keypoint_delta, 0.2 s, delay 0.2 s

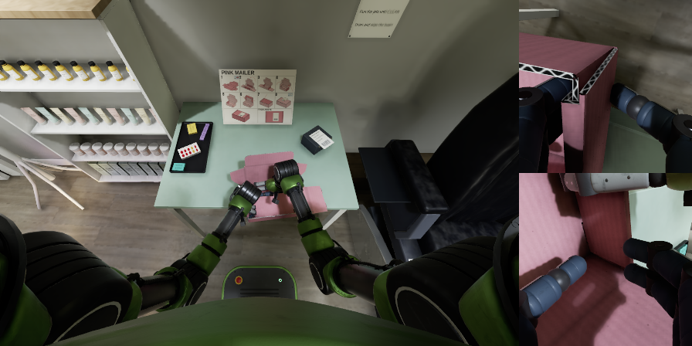R -11 843 380, -70 71 2, -71 -70 -2, 30, tips 0 -25 145, 12 23 147, -12 22 147. L -55 918 304, 24 97 3, -96 24 -12, 3, tips 0 10 142, 12 -10 145, -12 -10 145. Base. Head 0 60. Camera 936, 0 87 50, 100 0 0

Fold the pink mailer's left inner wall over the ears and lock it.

R477531506473478485488476484t500500500i500500500m500500500 L500500500505499500496501499t500480490i500521489m500520489 B500500500
